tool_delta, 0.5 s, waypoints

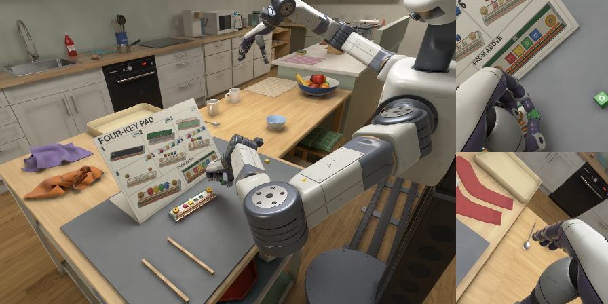R 93 232 1065, 0 100 0, -83 0 56, 96, tips 15 -12 123, 21 106 124, 4 106 125, -13 107 122, -28 104 102. L -35 577 710, 0 100 0, 71 0 -70, 3, tips 18 -34 106, 19 -58 108, 6 -45 66, -10 -41 59, -22 -41 53. Base. Camera 633, -1 53 85, 100 3 0

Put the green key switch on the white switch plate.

R500500500 L404469506500499504498t500498499i501504498m500500500r500500500l500501501 B500500500
